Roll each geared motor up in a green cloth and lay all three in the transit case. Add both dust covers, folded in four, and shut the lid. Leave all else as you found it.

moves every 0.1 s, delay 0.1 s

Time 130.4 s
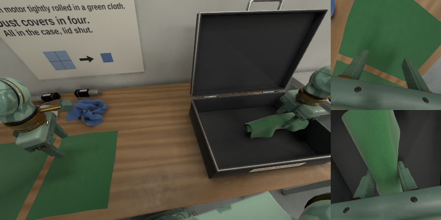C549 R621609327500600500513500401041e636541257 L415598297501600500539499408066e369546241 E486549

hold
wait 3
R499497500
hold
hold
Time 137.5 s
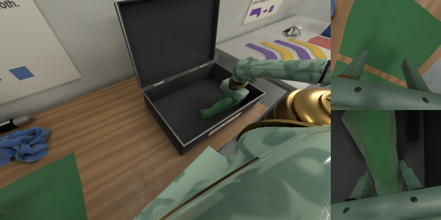C552 R577624355501600500554500416050e618541302 L394597253501600500575499434066e377545183 E460552

R500490500
R498479501
R495468501
R494462501
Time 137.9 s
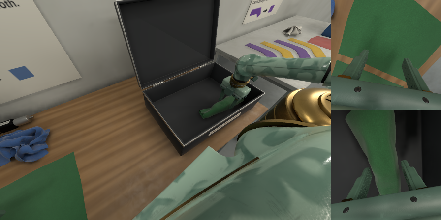C552 R577620355500600500555500416058e619540301 L394597253501600500575499434066e377545183 E460552

R494461501e500498499
R485460497e499498502
R474459492e496496508
R467459489499500500500e494494513
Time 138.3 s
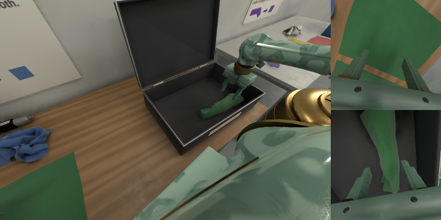C552 R573603355500600500555500416058e619539299 L394597253501600500575499434066e377544183 E460552

R464459488e490494519
R463471486e490495519
R463486482e488497520
R463496480
